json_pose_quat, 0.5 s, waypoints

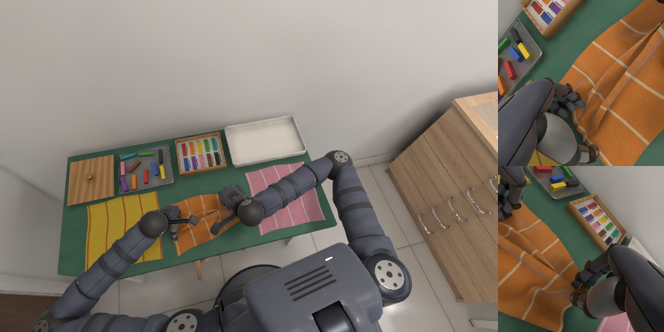R 414 62 60, 3 0 -100, 96 28 3, 2, tips 15 38 124, 21 54 126, 4 57 125, -13 50 121, -28 52 109. L 396 251 25, -27 5 -96, -95 17 28, 59, tips 15 -11 124, 21 -82 125, 4 -87 125, -13 -83 122, -27 -85 110. Base. Camera 110 106 924, 45 -16 -88, -28 -96 3
{"right": {"position": [0.414, 0.062, 0.060], "rotation": [0.012, 0.600, 0.800, 0.010], "gripper": 0.002, "thumb": [0.015, 0.038, 0.124], "index": [0.021, 0.054, 0.126], "middle": [0.004, 0.057, 0.125], "ring": [-0.013, 0.050, 0.121], "little": [-0.028, 0.052, 0.109]}, "left": {"position": [0.396, 0.251, 0.025], "rotation": [0.089, 0.637, -0.758, -0.107], "gripper": 0.059, "thumb": [0.015, -0.011, 0.124], "index": [0.021, -0.082, 0.125], "middle": [0.004, -0.087, 0.125], "ring": [-0.013, -0.083, 0.122], "little": [-0.027, -0.085, 0.110]}, "base": [0.000, 0.000, 0.000]}

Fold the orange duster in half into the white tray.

{"right": {"gripper": 0.001, "thumb": [0.015, 0.039, 0.124], "index": [0.021, 0.053, 0.125], "ring": [-0.013, 0.051, 0.121]}, "left": {"position": [0.393, 0.251, 0.021], "rotation": [0.096, 0.636, -0.758, -0.113], "gripper": 0.056, "index": [0.022, -0.082, 0.125], "middle": [0.004, -0.082, 0.125], "ring": [-0.013, -0.082, 0.122]}}
